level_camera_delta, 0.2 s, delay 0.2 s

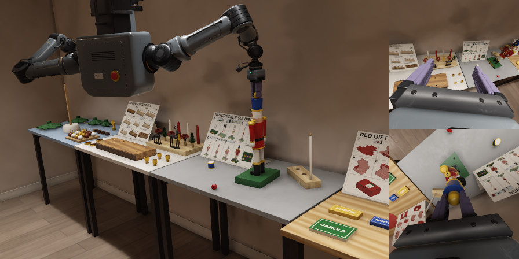R 285 299 1890, 0 100 0, -38 0 92, 29. L -561 104 2333, 81 48 33, 37 0 -93, 94. Base. Camera 1532, -2 23 97, 100 7 0

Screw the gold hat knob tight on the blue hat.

R500500500500498500512 L500500500 B500500500
